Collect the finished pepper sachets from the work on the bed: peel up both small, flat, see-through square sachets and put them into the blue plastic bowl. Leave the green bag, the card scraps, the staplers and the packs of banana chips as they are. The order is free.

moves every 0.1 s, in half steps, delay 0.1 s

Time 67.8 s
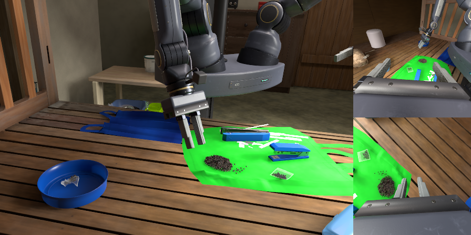C523 R520589404531588465425499433027e487460430 L628539446416524452452507587110e658464519

R609512526498464494500
R611514526498464494500
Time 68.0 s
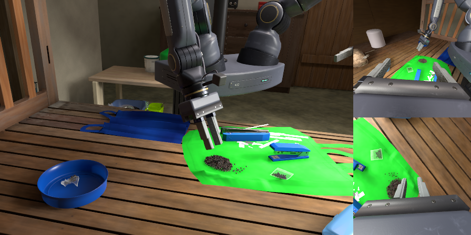C523 R532590407537588469435500424027e493462426 L628539446416524452452507587110e658464519

R607516524498464494500
R607514524496464493500
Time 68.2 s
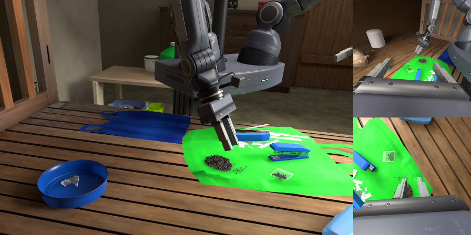C523 R544592409542587473446501416027e500465421 L628539446416524452452507587110e658463519

R595512522495468494500e551528477
R582510519496472495500e544526481
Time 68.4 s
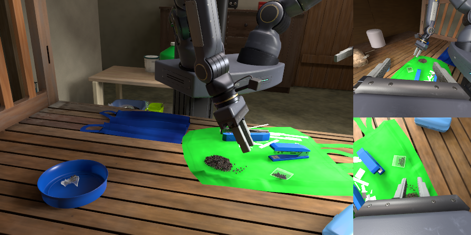C523 R552593411546586477455501411027e507468418 L628539446416524452452507587110e658463519

R560508512498480494500e531520487
R542506509499486496500e522516489
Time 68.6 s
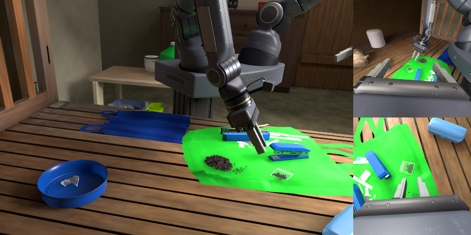C523 R564595413551584482467500406027e512471416 L628539446416524452452507587110e658464519

R521502506499492498500
hold
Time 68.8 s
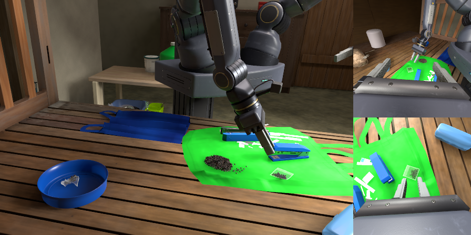C523 R569596414553583485473500404027e515472415 L628539446416524452452507587110e658464519

R500500500
hold
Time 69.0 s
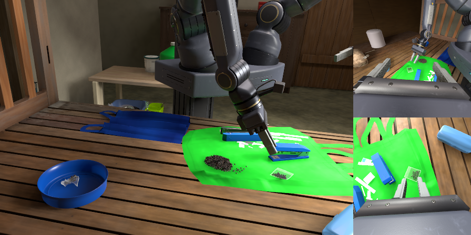C523 R570596415553583485474500403027e516472415 L628539446416524452452507587110e658463519

R503502500
R520518493
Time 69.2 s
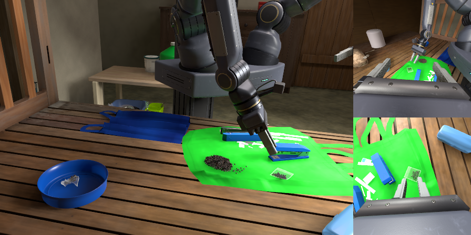C523 R570596415553583485474500403027e516473415 L628539446416524452452507587110e658463519

R539540487e558538485
R546558487e570554480
